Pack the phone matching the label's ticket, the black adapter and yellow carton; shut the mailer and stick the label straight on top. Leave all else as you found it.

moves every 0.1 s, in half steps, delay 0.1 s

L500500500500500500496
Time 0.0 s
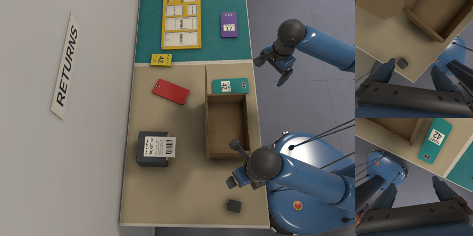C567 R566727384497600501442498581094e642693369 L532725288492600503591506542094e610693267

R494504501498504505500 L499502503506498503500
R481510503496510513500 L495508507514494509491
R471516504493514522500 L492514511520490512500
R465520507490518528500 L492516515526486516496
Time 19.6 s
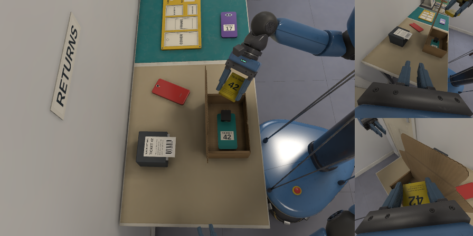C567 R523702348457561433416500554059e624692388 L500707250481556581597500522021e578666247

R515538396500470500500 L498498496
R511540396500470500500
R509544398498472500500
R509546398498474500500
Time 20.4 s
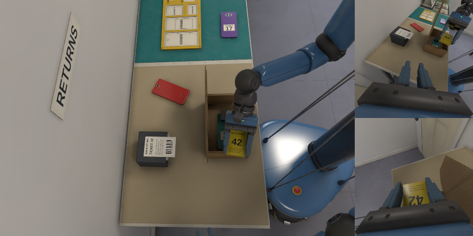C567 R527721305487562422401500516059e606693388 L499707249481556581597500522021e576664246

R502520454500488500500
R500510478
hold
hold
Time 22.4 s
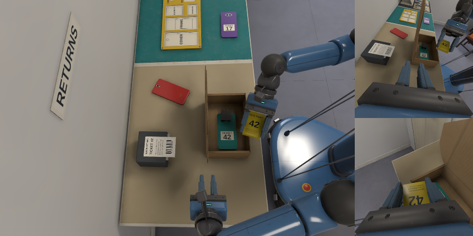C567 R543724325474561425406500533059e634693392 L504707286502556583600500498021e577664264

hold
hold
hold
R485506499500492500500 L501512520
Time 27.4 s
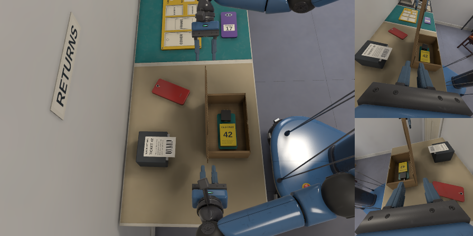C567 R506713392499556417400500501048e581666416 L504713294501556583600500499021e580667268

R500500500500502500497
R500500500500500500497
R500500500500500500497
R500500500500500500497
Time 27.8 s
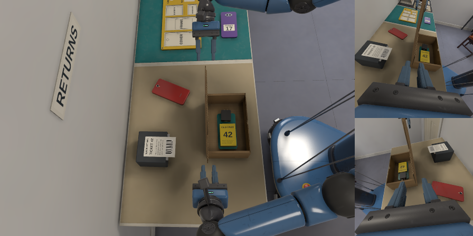C567 R506713392498556417400500502042e582666415 L505712294501556583600500499021e580667268

R502500500500500500497
R502498500500500500497
R500498500500500500497
R500500500500500500497
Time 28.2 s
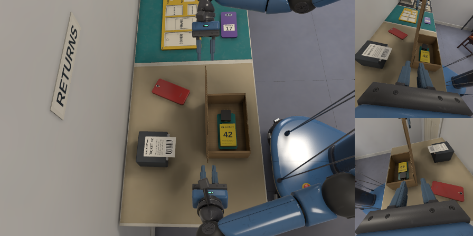C567 R506712392498556417400500502036e582666415 L505712294501556583600500499021e580667268

R500500500500500500497
R502500500500500500497
R502498500500500500497
R500498500500500500497
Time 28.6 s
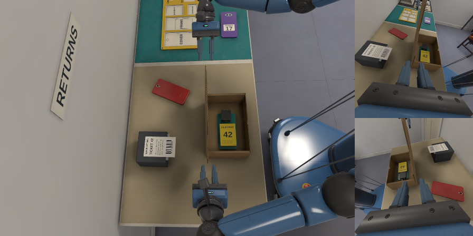C567 R506713392498556417400500502030e582666415 L505712294501556583600500499021e580667268

R500500500500500500497
R500500500500500500497
R501502498500500500494 L501502504
R501514479 L501514520
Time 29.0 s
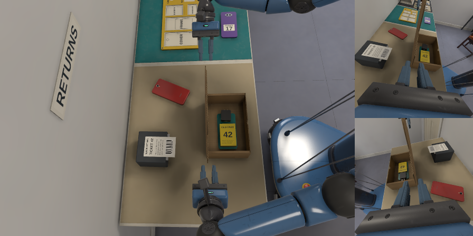C567 R506713392498556417400500502020e582666415 L505712294501556583600500499021e580667268

R500528459500498500500 L500528541502500500500
R500536449500500500500 L501536553502498500500
R497536447500506500500 L501536553500494500500
R497526464502518500500 L501526537498482500500
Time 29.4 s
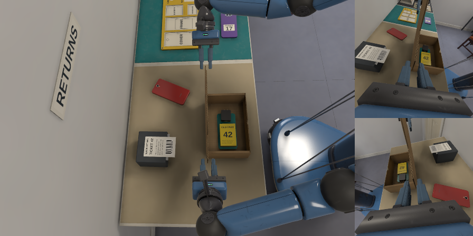C567 R506718385499556417400500502020e582667412 L505718301501555583600500499021e580668271

R498512482504528501500 L498512517496472501500
R501504494502534501500 L499504506496466499500
R501500498502536500500 L500500502498464499500
R500500498504536499500 L500502502498462500500
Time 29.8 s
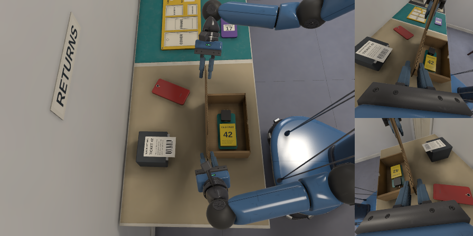C567 R505722380484558420402500520020e592677407 L504722307486558581598499517021e590677276

R500502498504536499500 L499502502498462500500
R502502500502538500500 L502502500498464499500
R506502501502538500500 L508500498498464499500
R512500499502536500500 L511500501498464499500
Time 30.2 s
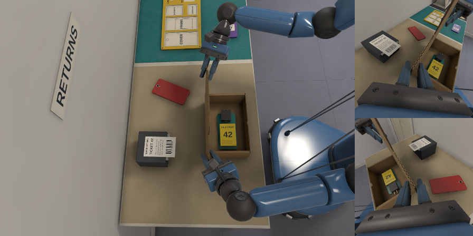C567 R505722379463560429412500547020e605685403 L504722307465559572590499544021e604685279

R514500499502536500500 L513500503498464499497
R512500497503536497500 L513500503498464499508
R511500495503536497500 L511500503498464499500
R511500493501536498500 L512500505498464499500
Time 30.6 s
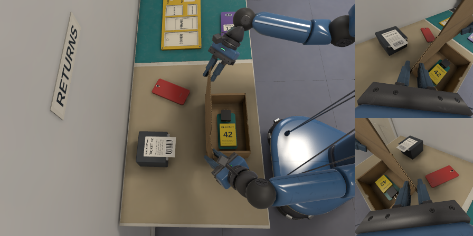C567 R508722380445562443428500569022e619690399 L507722307447561559574499568023e617690283

R511500493501534498500 L512500507498466499500
R512500491501532498500 L510498508497468497500
R511500487502528500500 L511498512497472497500
R514500482502518500500 L513500519498482499500
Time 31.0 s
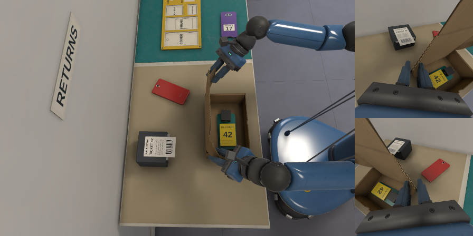C567 R511722379434563460449500586021e629692395 L509722308435563542553499585021e627692286

R515500478502510500500 L516500523500490500500
R514500474 L515500527
R513500470 L515502527
R511502470 L513502528
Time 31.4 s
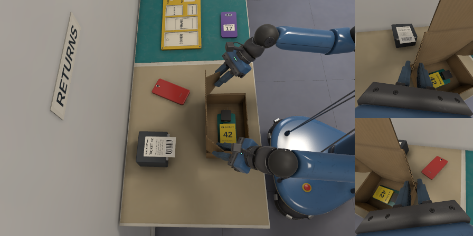C567 R514722374430564468458500591020e634693394 L513722312431563535545500589021e632693287

R509502477500498498507 L510502522498502500507
R502500500500492500500 L500502502500508500500
R494502524498484500514 L492500477500516500514
R493502539498474500500 L492500461500524502500
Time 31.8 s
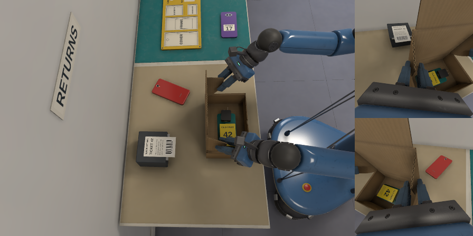C567 R516722371431564466456500590020e635693394 L515722315432563536547500588027e634693287

R499502546499468502515 L497500455502530501500
R509500543499466502500 L508500457502534501500
R517498537499466502500 L517500461502536501500
R520498532499466502500 L520500466502536501500
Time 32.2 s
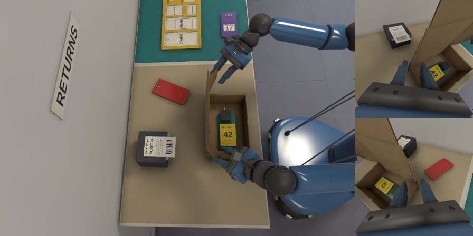C567 R516722380439562451437500578036e630692396 L514722306440562551565500576035e629693285

R517498529499464502500 L518496471501536504500
R508496523498464500500 L507496480500536502500
R498494517498464500500 L496494484502536501500
R488492511498464500500 L487490489502536501500
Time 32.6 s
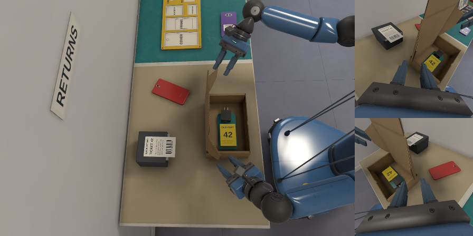C567 R519721386454560435419500558036e622691401 L518721300455560566583500556035e621691281

R479488505498464500500 L480488495502536500500
R474486502498464500500 L475486498502536500500
R474486502498464500500 L472486497502536500500
R474484502498464500500 L473486498502534500500
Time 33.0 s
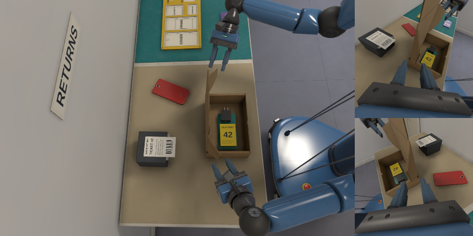C567 R515719388473559424406500534036e607685407 L514719299475558577595500531035e605685276

R473484498498466500500 L474486502500534500500
R476486485500470500500 L477486514500532502500
R481490472500474500500 L480488528502526501500
R490492459500484500500 L490492542500516500500
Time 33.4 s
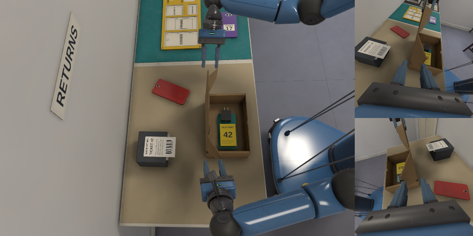C567 R509716387493558419400500508036e589674411 L508716300495557582600500505035e587675272

R496496450 L498496552
R501498446 L503498555500500500500
R503498446 L505498554
R504500450 L504500550
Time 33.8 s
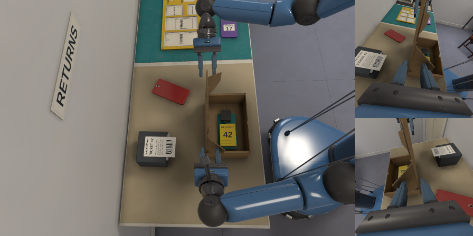C567 R508715375499558418400500501036e586672406 L507715311502557582600500498035e584673277

R505500455 L505502544
R511502460499500504500 L505500538501500506500
R517502467499500511500 L506500532500500510465
R520502481499500515500 L505500519499498515500
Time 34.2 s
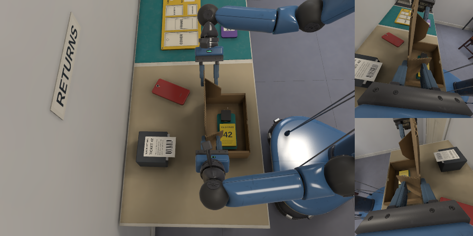C567 R509715367499558418400499501036e589675403 L508715319501557582600501498035e586675280

R518502483499500515500 L504500516501500514500
R513502485 L502500516500502508500
hold
R501502485 L502502516
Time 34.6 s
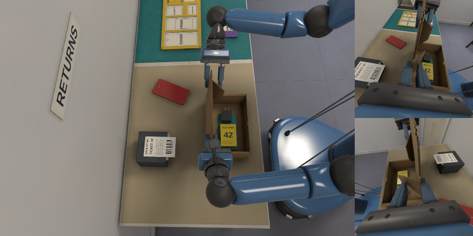C567 R512716366492557418401490503036e595680402 L508715320495557582600510500009e590678281

hold
R502500485500496502500 L500500516500500502500
R504500484
hold
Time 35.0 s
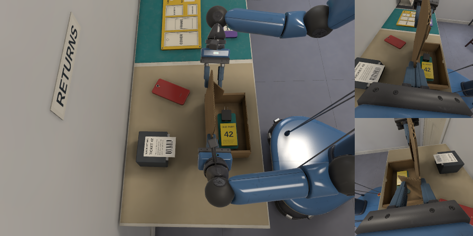C567 R511716366492557418401489503036e596680402 L508715320496557582599510498005e590677281

hold
hold
R510504483500496508500 L508504515500498510500
R518508483500496518500 L516506515501498520500
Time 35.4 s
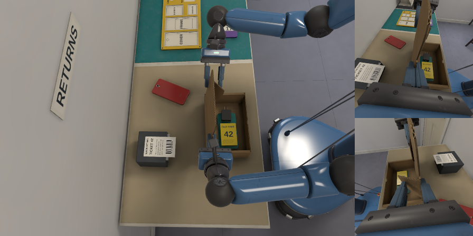C567 R512716366492557418401489503036e596680402 L508715320496557582599510498005e590677281

R529510483500496527500 L524508515501500529500
R533510484500496533500 L529508516502500533500
R533514484500496535500 L531510515502498534500
R529516485502498533500 L529512516502498533500
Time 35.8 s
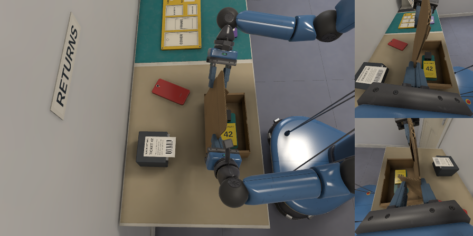C567 R516717366481555418404471502036e606685401 L512716320485555582596529498005e600684281

R527518483502498533500 L526516514502500533500
R527520483500496535500 L526518514502500534500
R525522484502496534500 L526520514500498535500
R525522484502496533500 L524520515500498533500
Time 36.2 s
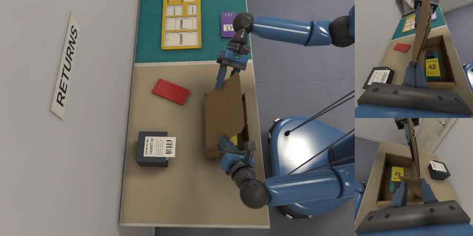C567 R522721366468548419415447503036e619690399 L518719320472549583585552498005e614689283

R523524484502496533500 L522520515502500533500
R521524485501498531500 L520520516501500531500
R517520484502498524500 L516516515502500524500
R514512488502496516500 L512512514502498516500
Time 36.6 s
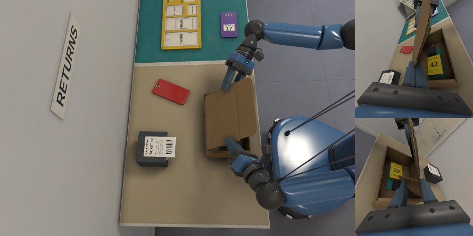C567 R526725366457540419430429502036e629692397 L523723320461540583570571498005e625692284

R519498510502496508500 L506508515500498508500
R529482534503498503491
R528458555506502501500
R521440559508504498473
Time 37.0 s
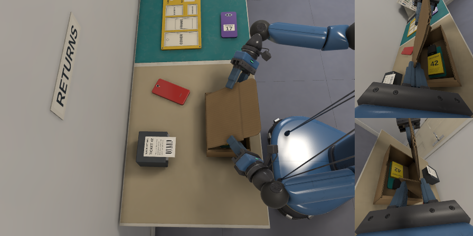C567 R530725369455537419436423501036e634693397 L525724321458538582565576498005e628692285

R500426533513506495500 L500500500502500501500
R480418501517508492486
R480430460517508492500
R494452425515508492500
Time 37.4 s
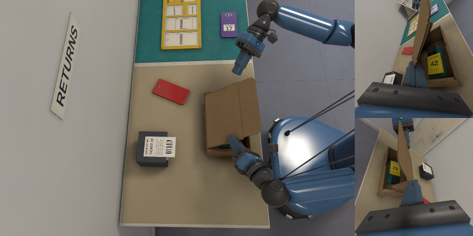C567 R531709376453546425433426497000e634693397 L525724322458538582564576498005e628692285

R506472408513508495500
R511486403512506497500
R513492402510504498500
R513492402509504496500 L500500500
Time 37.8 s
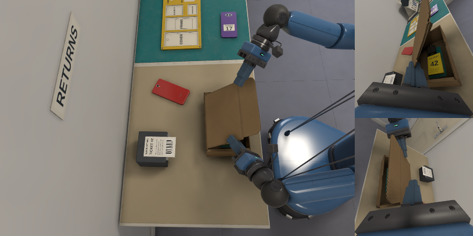C567 R531702358451555433430429493000e636693394 L525724322458537582564577498005e628693285

R515492402509506496500
R515492402507506496500
R521502410507504496500
R527516425507504496500
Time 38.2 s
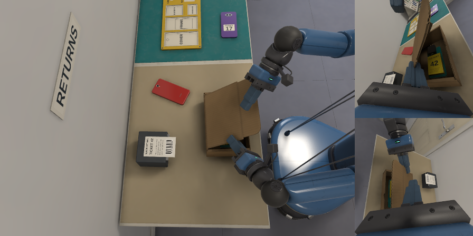C567 R534700336450562439427432491000e635693392 L525724322458537582564577498005e628692285

R530526455
R532532480
R530536488
R528540487
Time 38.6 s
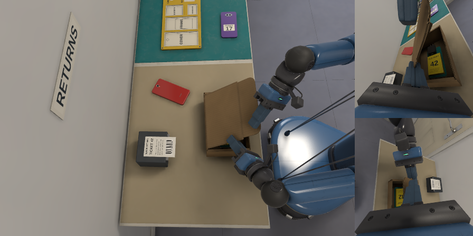C567 R540705325450564442426434491000e638693392 L525724322458537583564577499005e628693285

R519546487
R512558489 L498498500
R504560493 L499498502502498501500
R499558496
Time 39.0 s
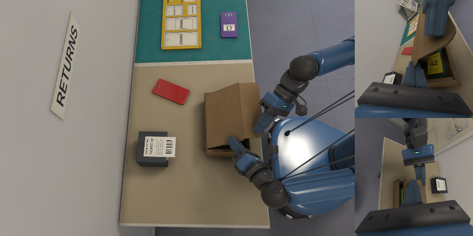C567 R544714323449564442426433491000e643693394 L525725321458537583564577498005e628692284

R498552499 L501498504502498501500
R496546501 L501498504503498503500
R490540502 L502500501503498505500
R484536502 L504502501504498507500
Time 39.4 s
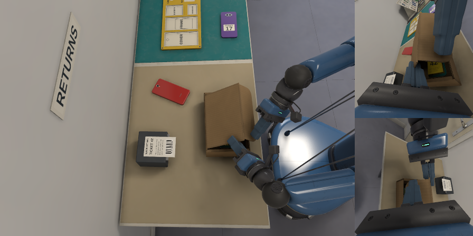C567 R544724322449564442426433491000e643693394 L525726322456536583561579498005e629693285

R482536502 L506504501503500514500
R484536502 L510510500502500518500
R492536502 L512516499504500524500
R500534502 L516522500503502528500
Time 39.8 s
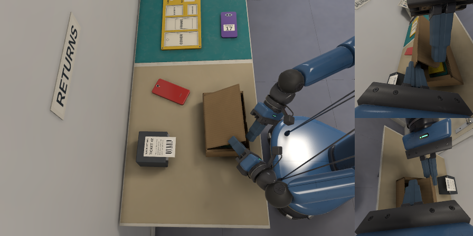C567 R541731322450564442426433491000e641693393 L526728322452531582552585498005e632693285

R507526502 L515520501502502526500
R511514501 L512514499502502518500
R521492501 L508508500502502510500
R527468502
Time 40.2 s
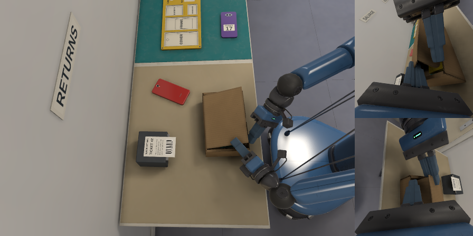C567 R543737322450564442426434490000e642693394 L528731322447521582535594499005e634693285

R514440505498502499500
R493428514494504493500
R469448526490510486500
R453476536485514481500
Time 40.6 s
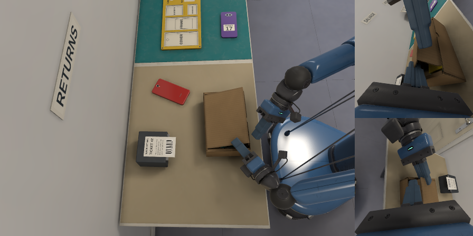C567 R545726324451564441424435493000e645693395 L529732322448520583534594499005e634693285

R447490542483514480500
R452496541485512479500
R473510525490508486500
R495522512494504493500
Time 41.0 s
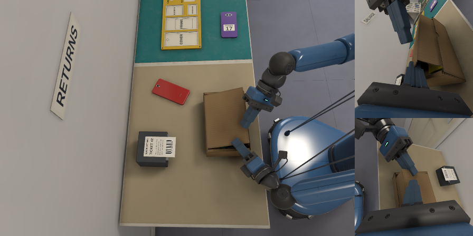C567 R535723333455564438415448508000e637693392 L529732322448520583534594499005e634693285

R503518503
R502506501500502500500
hold
hold
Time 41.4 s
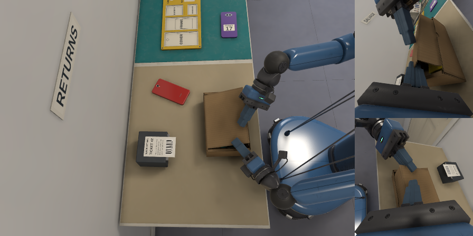C567 R534726334455564438414451511000e637693393 L529732322448520583534594499005e634693285

R500500500 L500500498502500500521
hold
hold
hold
L500498500
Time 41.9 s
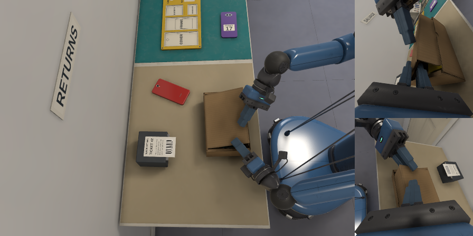C567 R534726334455564438414451511000e637693393 L529732322448520583534594499024e634693285

hold
L503498497
L516494480
L527492458
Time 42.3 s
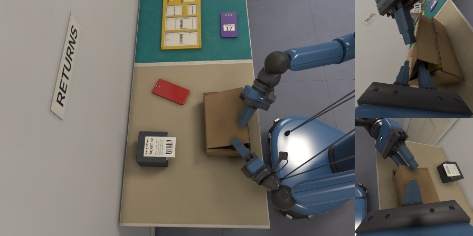C567 R534726334455564438414451511000e637693393 L530732321448520583534594500026e634693285

L521488445498498499503
R502504500 L503486444497494497508
R506518501497504497500 L456492464494488493500
R511534501496508491500 L410498487491484490515
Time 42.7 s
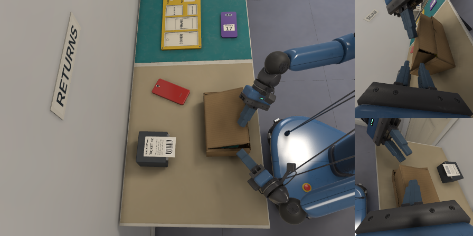C567 R534726334455564438414451512000e637693393 L532730309445522581536593499026e637693285

R509542504495508489500 L391498500489482488500
R505542503494508491500 L389500501488482486505
R503536503494508493500 L391500500488482486500
R503526503497506495500 L393500502489482488504
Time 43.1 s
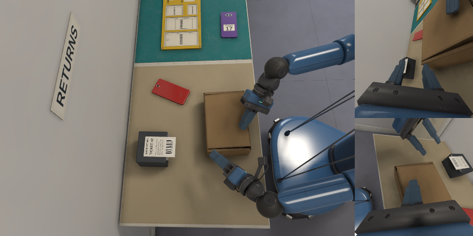C567 R536735335455564438412457520000e639693393 L508730309438533571545589497046e623692283

R502514501 L396502503491484490500
L401504506494488491500
L419506508496492493500
L446506505497496495500
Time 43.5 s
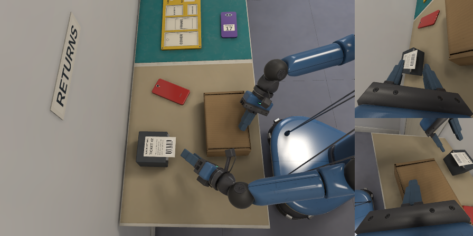C567 R536738335455564438411459522000e639693393 L486730310434542563551586497050e603685282

L474504504
hold
hold
hold
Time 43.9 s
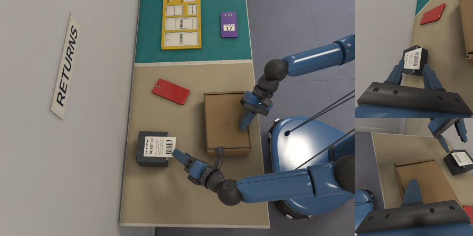C567 R536738335455564438411459522000e639693393 L481731311434543561553585497050e595681282

L483510515
L466520529500498500460
R498500500 L461522534500498500460
L468518529500498500460
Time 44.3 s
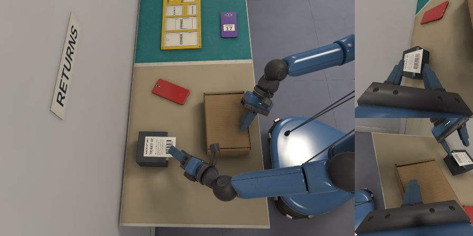C567 R536738335455564438411459521000e639693393 L475734316434543561553585497050e587675284

L483510515
L497504503500500500460
L502500500500500500468
hold
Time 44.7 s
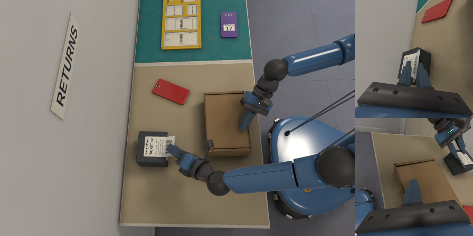C567 R536738335455564438411459522000e639693393 L473736318433543561553585498010e582672284

hold
hold
hold
R495470512497504497500 L498472500
